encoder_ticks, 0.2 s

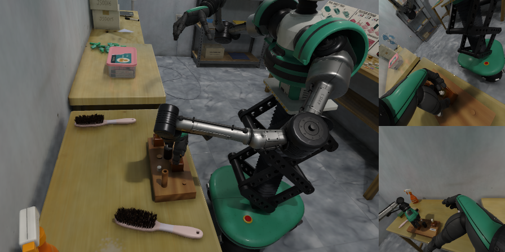R joints 52 50 -27 138 -115 66 -99, 426 -27 359, -1 78 -62, 100 6 6, 96, tips 15 -12 123, 21 106 124, 4 106 125, -13 107 122, -28 104 102. L joints 52 50 -38 76 96 -98 -94, 487 298 78, 0 0 -100, 33 94 0, 28, tips 18 -26 124, 24 -68 125, 6 -69 125, -10 -40 61, -22 -40 55. Torso joints 224. Camera 574 903 614, -15 -81 -56, -99 11 10
2642,2620,1741,3613,744,2803,921,96,15,-12,123,21,106,124,4,106,125,-13,107,122,-28,104,102,2638,2612,1616,2909,3145,928,984,28,18,-26,124,24,-68,125,6,-69,125,-10,-40,61,-22,-40,55,224

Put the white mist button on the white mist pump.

2642,2620,1741,3613,744,2803,921,96,15,-12,123,21,106,124,4,106,125,-13,107,122,-28,104,102,2641,2616,1620,2918,3149,923,993,29,16,-25,124,24,-69,125,6,-69,125,-10,-41,62,-22,-40,58,224
